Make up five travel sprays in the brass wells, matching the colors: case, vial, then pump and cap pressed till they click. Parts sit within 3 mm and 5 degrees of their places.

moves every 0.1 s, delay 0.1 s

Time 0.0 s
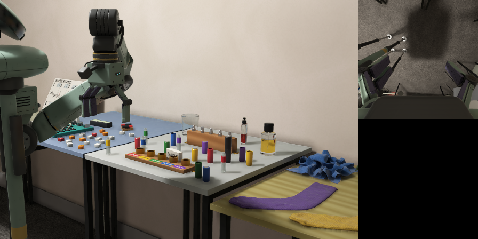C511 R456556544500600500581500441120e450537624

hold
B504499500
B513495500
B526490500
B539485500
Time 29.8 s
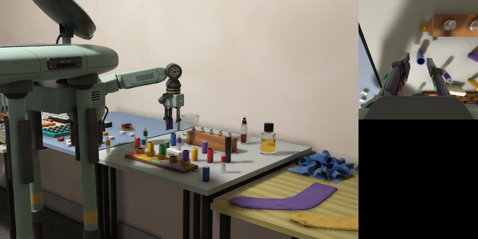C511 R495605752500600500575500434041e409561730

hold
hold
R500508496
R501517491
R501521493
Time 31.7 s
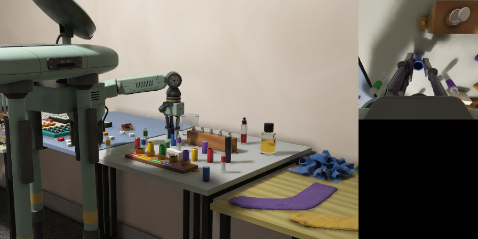C511 R495614749500600500575500434023e408565731

R500495500
R500486500
R500475495
R500465488
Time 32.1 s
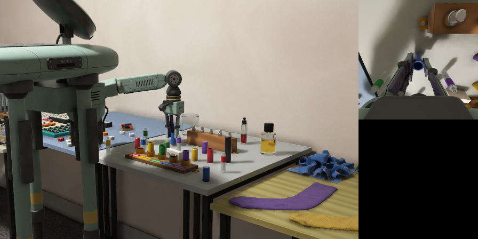C511 R495611749500600500575500434022e408564731

R500462477
R501466466
R501474456
R501483450
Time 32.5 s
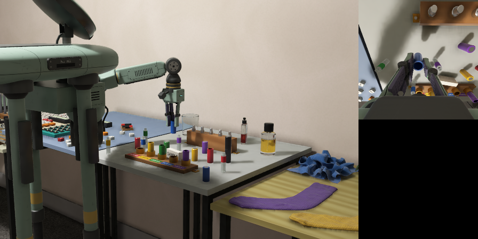C511 R496596740500600501575500434022e408556729

R501491447
R501496446
R501499446
R501502446e507488496
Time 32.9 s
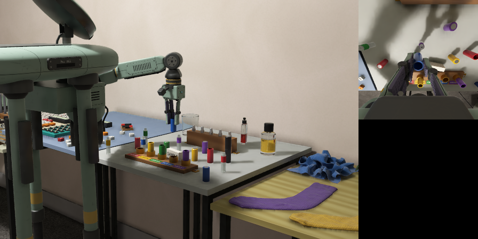C511 R496591718500600501575501434022e409551727

R501504447
R501505446
R501507446e523505504
R501510447e527507505
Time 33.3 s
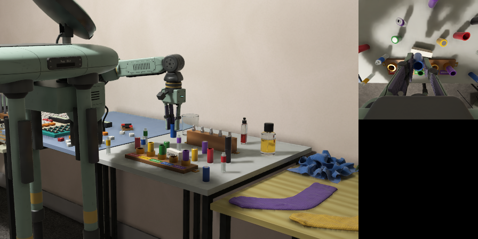C511 R497592695500600501575501434022e413546725

R502515453e528508504
R501519462e527515506
R501520476e519516506
R500517490
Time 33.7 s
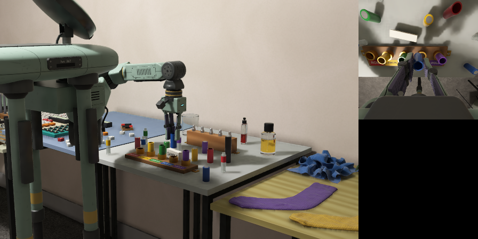C511 R497598675500600501575501434022e425550727

R500510497
R500504500
R500501500
hold
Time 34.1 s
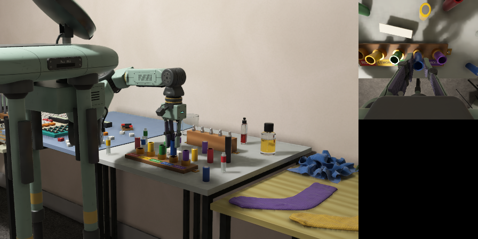C511 R497603672500600500575500434022e427553728

hold
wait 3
R500504500
R500508500
R500511500
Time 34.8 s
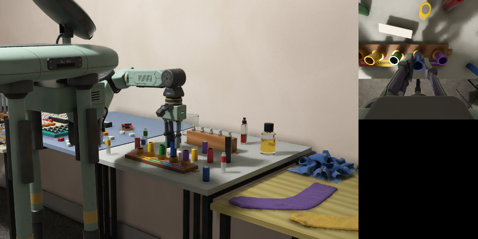C511 R497604672500600500575500434022e427553728

R500511500
R500511500
R500510500
hold
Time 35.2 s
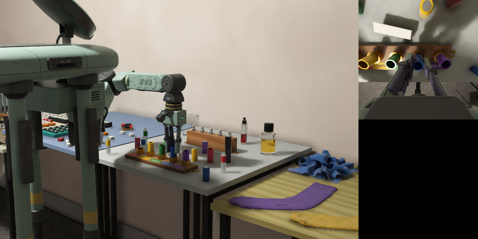C511 R497609672500600500575500434022e427555729

hold
R500500500
hold
R500500500500500500518
hold
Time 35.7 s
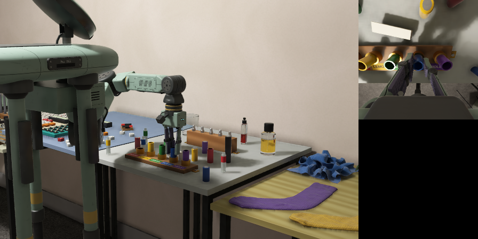C511 R497610672500600500575500434023e427555729

hold
hold
hold
hold
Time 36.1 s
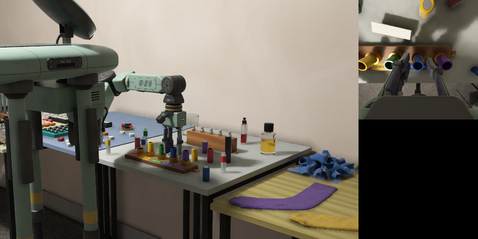C511 R497610672500600500575500434041e427555729

R500499500
R500490500
R502481501
R509476503
R519477506
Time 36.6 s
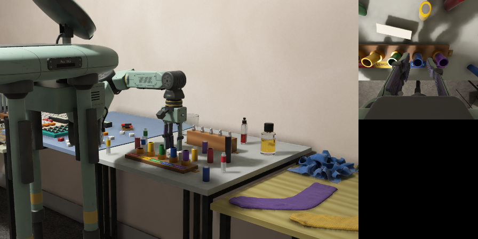C511 R498605673500600500575500434041e427554729

R534483510
R546491514
R552497517
R552501517
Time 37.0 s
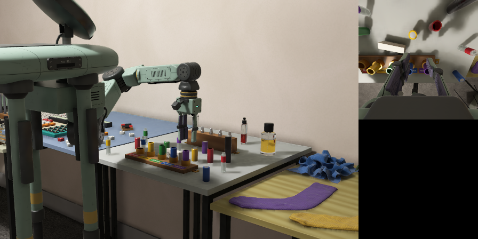C511 R514598678500600500575500434041e437551726

R548507515
R538513512
R522516507
R509516503
